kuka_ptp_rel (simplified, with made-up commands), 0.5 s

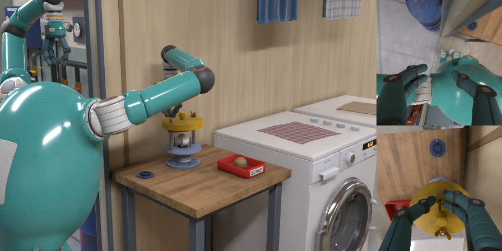R joints 118 55 -72 90 104 -98 -15, 521 -115 228, 0 0 -100, 22 98 0, 11, tips 0 -15 144, 12 14 146, -12 13 146. L joints 158 75 -61 117 -25 111 7, 201 159 450, 0 0 -100, 0 -100 0, 46, tips 0 32 145, 12 -31 147, -12 -31 147. Torso joints 418. Base. Camera -941 -1218 672, 79 55 -26, 57 -82 0

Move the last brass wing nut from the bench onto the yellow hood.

R: PTP_REL {A1 -1.03, A2 0.02, A3 -0.19, A4 0.79, A5 -0.73, A6 0.92, A7 0.31}
R: GRIP(0.0)
